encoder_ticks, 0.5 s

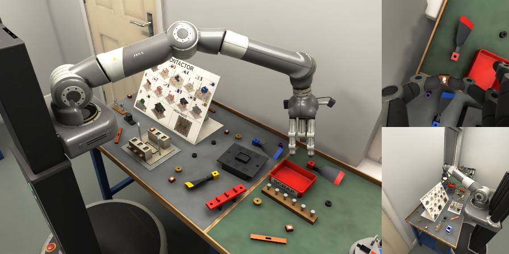R joints 17 71 -50 48 23 73 84, 682 -506 115, 8 -25 -97, -91 -41 3, 12, tips 0 -21 159, 30 98 175, 0 14 161, -30 100 174. Torso joints 717. Base. Camera -212 -896 831, 52 61 -60, 75 -66 -1
2247,2860,1475,2600,2310,2876,2999,12,0,-21,159,30,98,175,0,14,161,-30,100,174,717,0,0,2048

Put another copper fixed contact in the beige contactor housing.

2245,2858,1475,2604,2311,2874,2998,0,0,-13,154,30,95,176,0,1,153,-30,94,176,717,-37,0,2064
